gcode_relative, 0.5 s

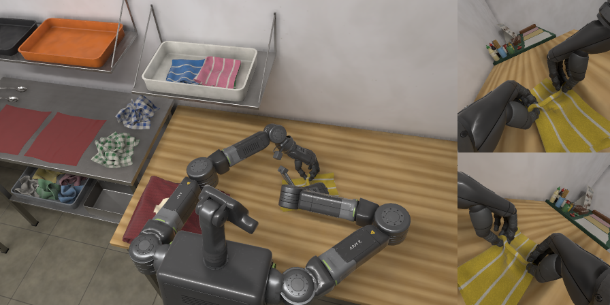R 489 -225 50, 28 5 -96, 56 -82 12, 0, tips 16 38 124, 21 52 126, 4 51 125, -12 51 121, -28 49 109. L 571 -187 50, -24 -15 -96, -12 99 -12, 0, tips 16 -44 121, 21 -59 125, 4 -59 125, -12 -61 121, -27 -56 109. Base. Camera -302 -249 1293, 58 24 -78, 27 -96 -10

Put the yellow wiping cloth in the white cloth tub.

T1 G91 G1 X-0.1 Y-0.4 Z1.5 A-0.3 B-0.6 C-1.0 S0.0
T1 M100 (thumb) -0.4 0.0 0.7
T1 M100 (index) -0.4 1.8 1.1
T1 M100 (middle) 0.1 0.9 0.1
T1 M100 (ring) 0.1 0.6 0.0
T1 M100 (little) 0.0 2.5 1.0
T2 G91 G1 X-0.3 Y0.0 Z1.4 A0.0 B0.0 C0.0 S0.2
T2 M100 (ring) 0.0 1.0 0.0
